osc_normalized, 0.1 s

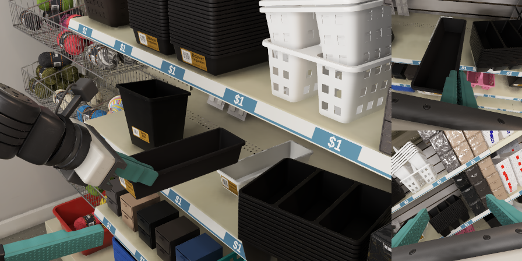R 179 -382 274, 99 -11 -7, -13 -95 -29, 110. L 367 -123 206, 78 8 -62, -2 -99 -15, 4. Camera 35 -734 614, 52 74 -43, 81 -59 -3

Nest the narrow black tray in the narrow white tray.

[0.000, 0.000, 0.000, 0.000, 0.000, 0.000, -1.00, 0.123, 0.041, -0.081, 0.004, -0.040, -0.017, 1.00]
